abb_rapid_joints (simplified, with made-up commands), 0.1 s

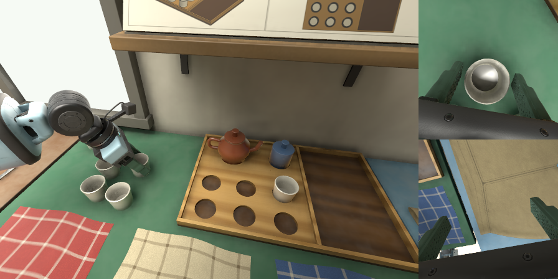R joints 44 117 5 107 120 -97 17, 383 -484 1026, 0 0 -100, 0 -100 0, 110. L joints 111 64 -78 110 85 -67 -1, 549 277 820, 30 -31 -90, -72 -70 0, 68. Torso joints 296. Base. Head 12 40. Camera 231 17 1206, 75 15 -64, 20 -98 0
T_ROB_R: MoveAbsJ [44.3,116.5,4.8,106.6,119.7,-96.5,17.0], v10, fine, tool0;
T_ROB_R: g_MoveTo 110.0;
T_ROB_L: MoveAbsJ [110.8,64.3,-77.6,110.4,84.9,-66.8,-0.5], v10, fine, tool0;
T_ROB_L: g_MoveTo 68.1;
Set_torso [295.6];
Set_base [0.0,0.0,0.0];
Set_head [11.5,40.1];

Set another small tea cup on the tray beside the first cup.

T_ROB_L: MoveAbsJ [110.8,64.3,-77.5,110.4,85.0,-66.9,-0.6], v10, fine, tool0;
T_ROB_L: g_MoveTo 66.6;
Set_base [-0.1,0.0,0.0];
